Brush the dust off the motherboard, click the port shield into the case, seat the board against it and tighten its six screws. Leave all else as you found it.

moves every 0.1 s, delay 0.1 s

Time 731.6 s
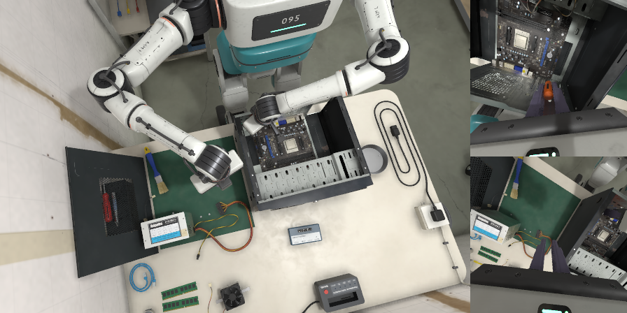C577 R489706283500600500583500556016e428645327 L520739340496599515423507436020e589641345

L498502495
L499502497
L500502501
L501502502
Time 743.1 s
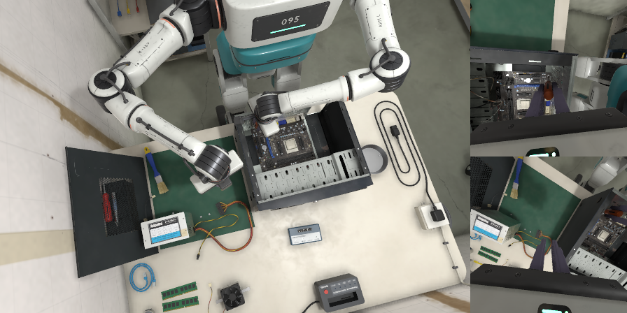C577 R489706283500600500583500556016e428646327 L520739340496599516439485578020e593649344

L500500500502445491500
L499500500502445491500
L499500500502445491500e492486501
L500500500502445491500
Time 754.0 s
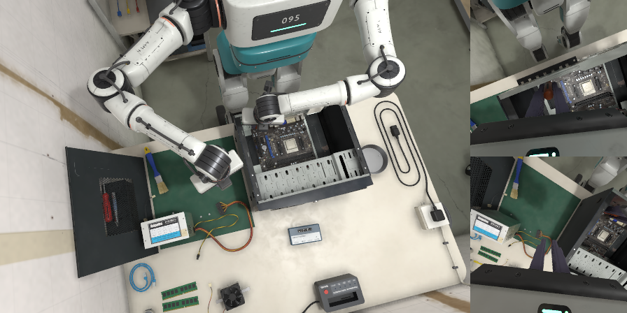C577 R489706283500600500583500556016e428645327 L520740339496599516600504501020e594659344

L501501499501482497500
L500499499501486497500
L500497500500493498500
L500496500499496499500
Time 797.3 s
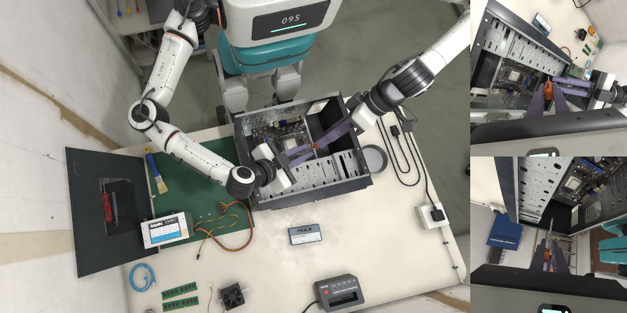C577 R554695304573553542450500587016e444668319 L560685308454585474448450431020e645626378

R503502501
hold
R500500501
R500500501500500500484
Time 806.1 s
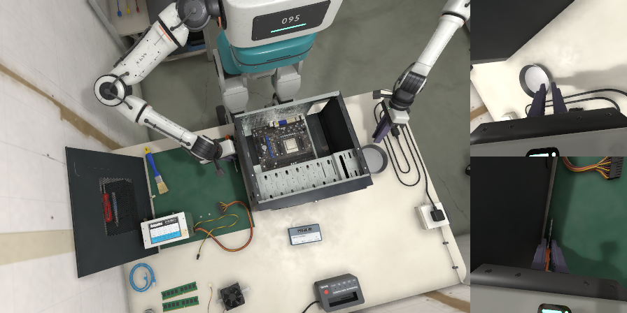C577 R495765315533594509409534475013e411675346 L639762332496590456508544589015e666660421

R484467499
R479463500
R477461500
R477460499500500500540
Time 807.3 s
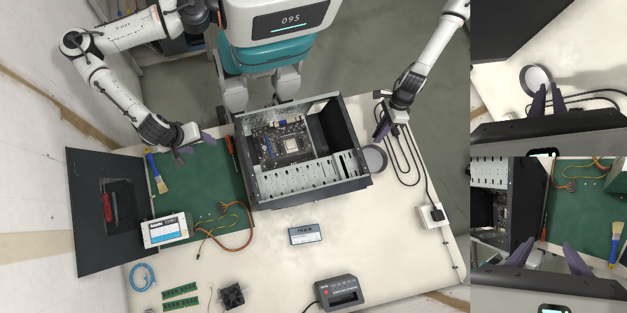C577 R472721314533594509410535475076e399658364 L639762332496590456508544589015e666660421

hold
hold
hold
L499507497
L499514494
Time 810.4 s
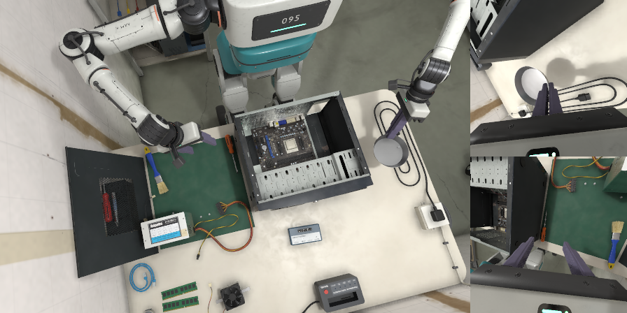C577 R472722314533594509410535475076e399658363 L639732328496590456508544589003e665656428

L500454499
L500454499
L500457500
L500471500
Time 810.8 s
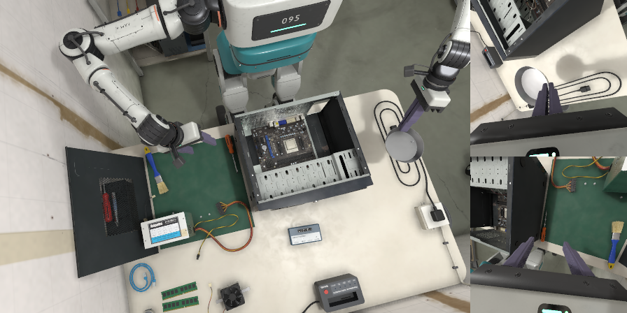C577 R472722314533594509410535475076e399658363 L638712328496590456508544589003e665655429

L500486499
L500495499
hold
hold
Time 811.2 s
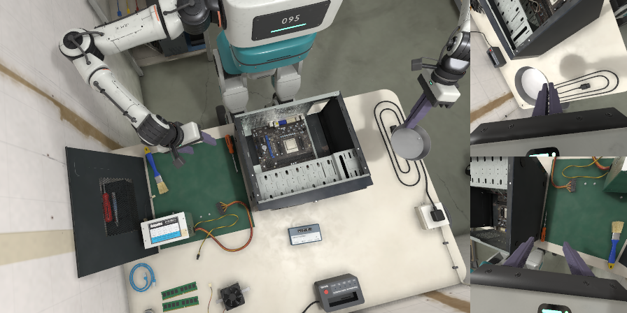C577 R472722314533594509410535475076e399658363 L638708328496590456508544589003e665654429

hold
B500500497
B500500490
B500500480
R499500500 L500500499 B500500469
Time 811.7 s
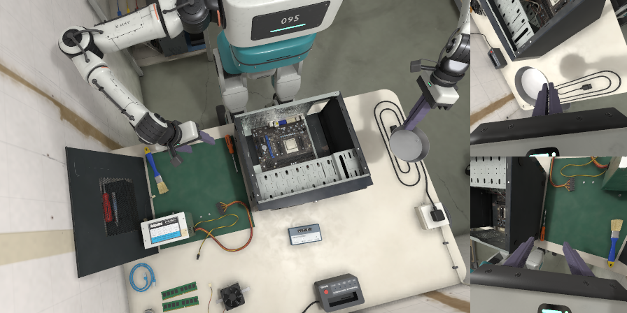C577 R469721316533594508409534478076e397658367 L636708325494590456511544589003e666654425

L499500499499500500500 B500500459
R499500500500501500500 B500500450
B500500443
R499500501 L500499499 B500500436
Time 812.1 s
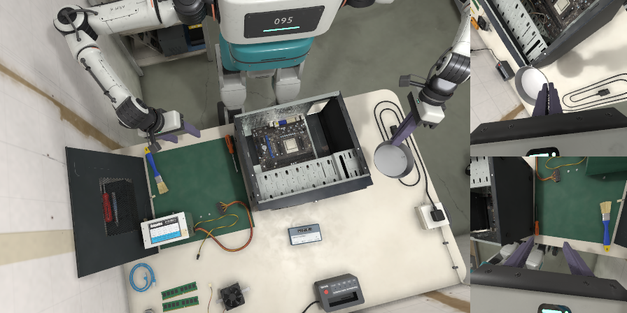C577 R454721326534594503406534492076e391658387 L620708310488589457524545586003e665654404

B500500430
L499499500 B500500426
B500500423
B500500422
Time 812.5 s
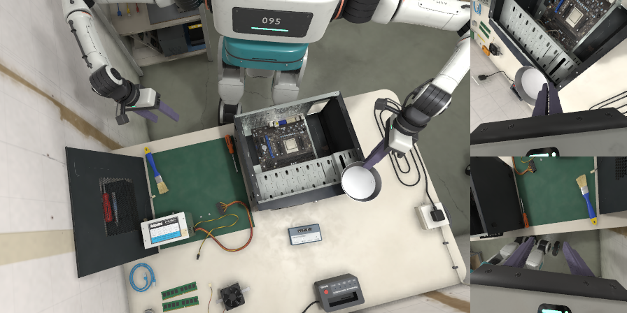C577 R435721345534594495407535513076e388658419 L594708291478589461542545579003e658654373

B500500422
B500500424
B500500427
B500500432
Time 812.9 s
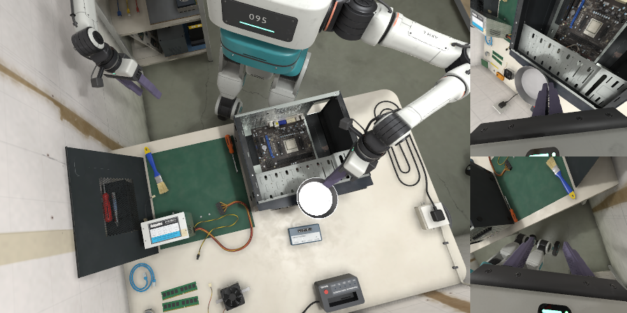C577 R421721368532594487413535535076e392658451 L562708279470590467560545567003e644654344

B500500438
B500500445
B500500453
L501500500 B500500462
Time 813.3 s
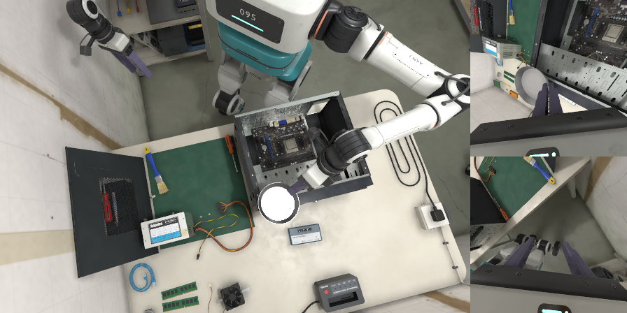C577 R414721387529594482420535549076e399658474 L538708275465589473570545555003e630654325

R500500499 B500500472
B500500483
R501500499 L501499500
hold
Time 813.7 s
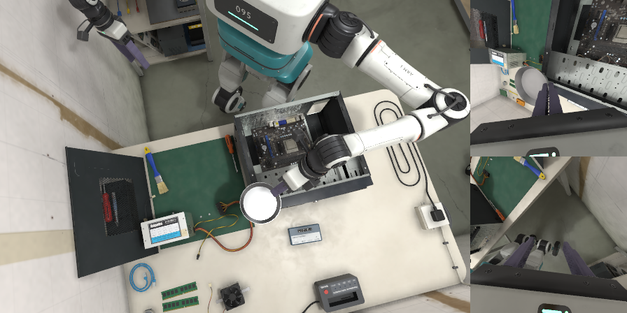C577 R412722393528594480423535554076e403658481 L530708275463589475573545551003e624654319

hold
L500500500
hold
hold
L517499493500492500500
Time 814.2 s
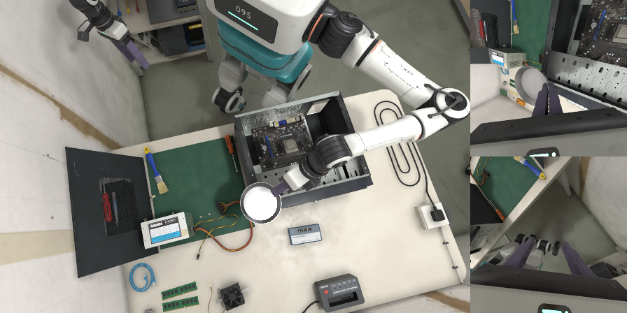C577 R412722393528594480423534554076e402658481 L531708274463589474573545552003e625654319

L534499487500485500500
L541500485500482501500
L541500485500482500500
L540500484500482499500
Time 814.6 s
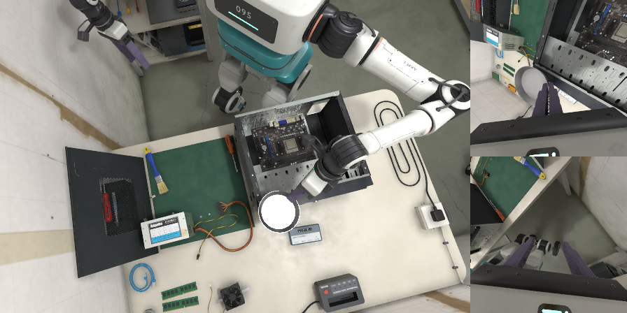C577 R412721393528594480423535553076e402658481 L546708268470589466558545568003e632657328

L540500485500482500500
L540499485499482500500
L541499485499482500500
L540500485500482500500e506505512
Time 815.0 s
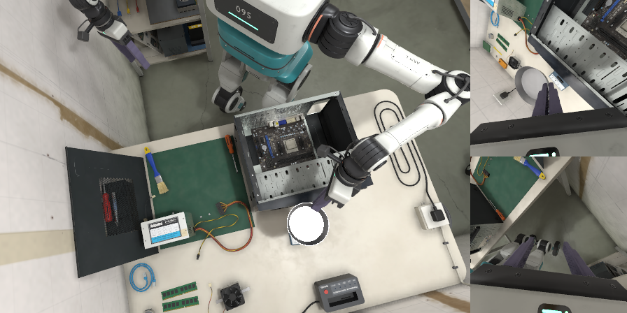C577 R412721393528594480423535554076e402658481 L564708262480589459537545581003e636659335

L540500485500482500500e505505510
L540500486500482499500e504506509
L541500486500482499500
L540499486499483500500
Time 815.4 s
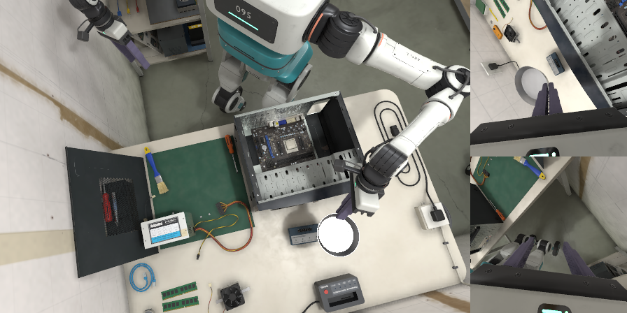C577 R412721393528594480423534554076e402657481 L584708255494590456511544589003e638661339

L541500487500483500500
L541499486500482500500
L541499486499482499500
L540500486499482499500
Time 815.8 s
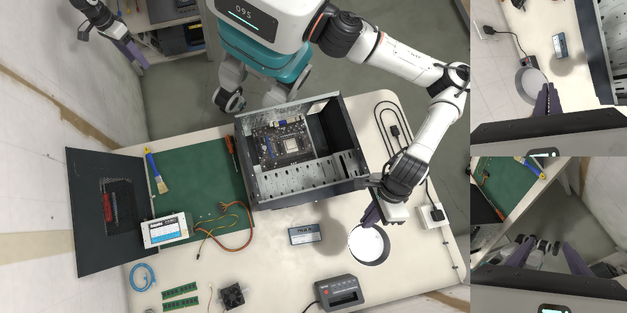C577 R412722393528594480423534554076e402657481 L603708249506590456486545588003e639661341

L540499487500482500500
L540499487500482500500e498501496
L540500487499483499500e497502494
L540501487499483499500
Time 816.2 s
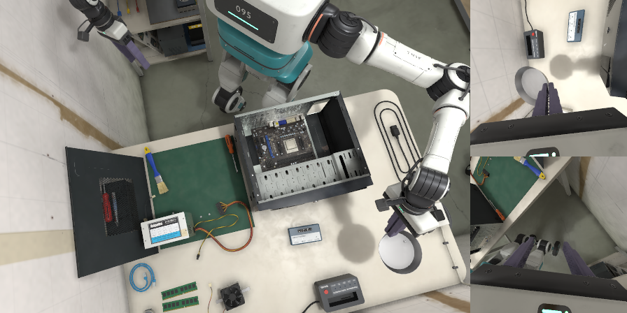C577 R412722393528594480423534554076e402658481 L618708244516590459466544583003e638661339

L540504487499484499500
L537511488499488499500
L535519488500491499500
L534528489500495500500
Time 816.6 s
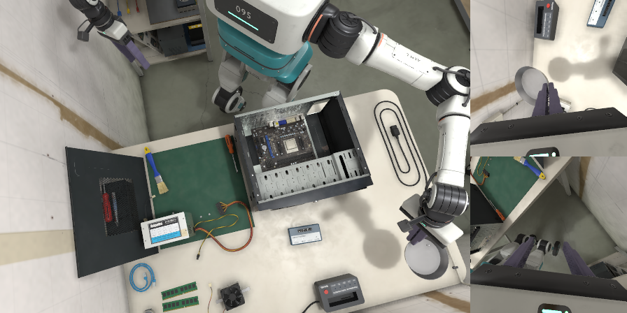C577 R412721393528594480423535553076e402658481 L635713239524590463450544575003e637659336

L532535489499498500500
L531539489
L529541489
L529541489
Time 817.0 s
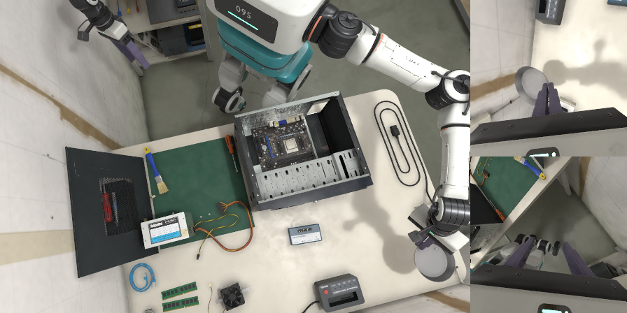C577 R412721393528594480423535554076e402658481 L649730234525590464448544573003e635659333

L529540489
L527537491
L525533492
L521525492
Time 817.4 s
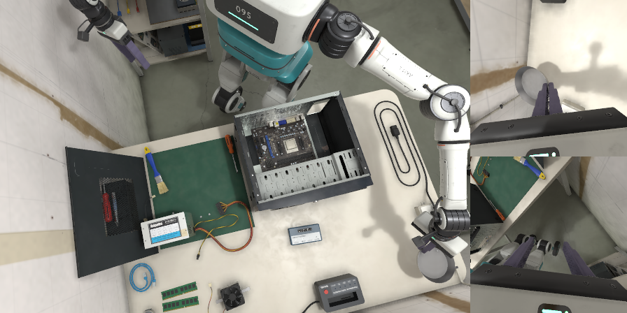C577 R412721393528594480423534554076e402658481 L661747230525590464448544574003e628659323

L513515494
L505507497
hold
L500500500
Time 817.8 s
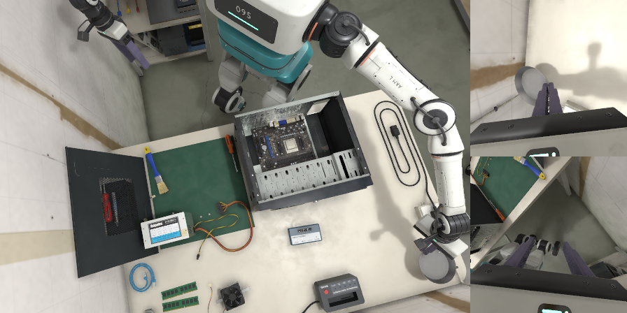C577 R412721393528594480423534554076e402658481 L665751228525590463449544573003e623661318

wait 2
R500502500 L500501500
R500508500e500508500 L500507500e500508500
R500516500e500516500 L500516499500500499500e499516499
R500522500e500520500 L500523499e498521498
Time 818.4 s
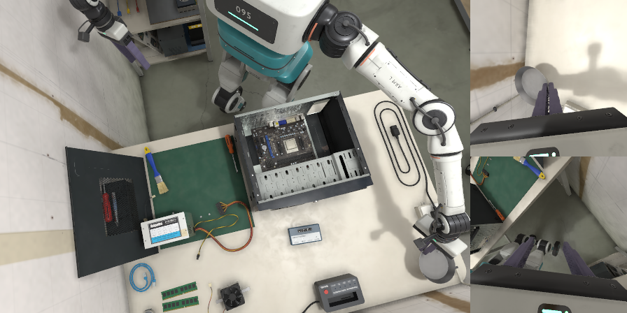C577 R412724393528594480423534554076e402661481 L665753228525590463449544573003e623665318

R500524500e500520500 L501524500e498521498
R500522500e500520500 L501521500e499520499
R500518500e500520500 L501517500e501519501
R500513500e500519500 L500512500e503517503
